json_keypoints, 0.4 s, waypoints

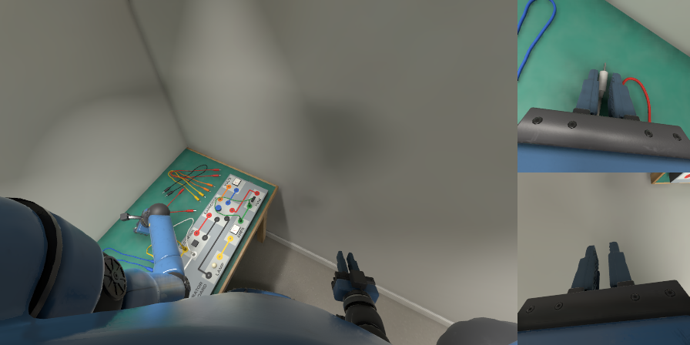R 283 -216 255, 87 0 -49, 0 100 0, 18. L 338 577 18, -8 67 -73, 99 12 -1, 18. Base. Camera 101 11 900, 57 9 -82, 16 -99 0
{"right": {"points": [178.6, -216.0, 313.4, 283.5, -235.2, 255.0, 283.5, -196.8, 255.0]}, "left": {"points": [347.8, 496.6, 106.6, 356.9, 579.6, 18.3, 318.7, 575.2, 18.5]}, "base": [0.0, 0.0, 0.000]}

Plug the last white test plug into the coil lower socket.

{"right": {"points": [178.7, -215.7, 313.4, 283.6, -234.9, 255.1, 283.6, -196.5, 255.1]}, "left": {"points": [348.2, 495.9, 105.6, 348.2, 578.6, 18.0, 327.9, 576.2, 18.2]}, "base": [0.0, -0.1, 0.000]}
